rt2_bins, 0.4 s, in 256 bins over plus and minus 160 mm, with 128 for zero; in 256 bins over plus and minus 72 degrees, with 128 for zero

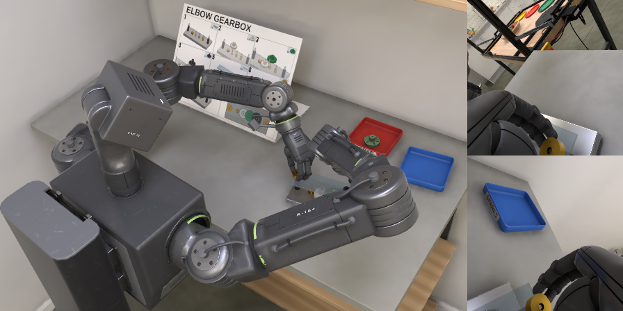R 518 -255 923, 1 1 -100, 68 -74 -1, 20, tips 11 22 104, 21 54 105, 5 55 105, -9 36 47, -18 35 43. L 472 -90 923, 0 0 -100, 30 95 0, 19, tips 13 -22 104, 20 -54 105, 5 -54 106, -9 -36 47, -18 -35 43. Base. Camera -303 -671 1909, 51 52 -69, 66 -75 -8

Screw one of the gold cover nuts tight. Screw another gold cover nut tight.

0 127 129 128 128 128 170 172 127 122 129 128 133 129 128 133 129 128 128 128 128 128 128 128 128 128 128 128 170 172 127 135 128 128 123 128 128 123 129 128 128 128 128 129 129 128 128 128
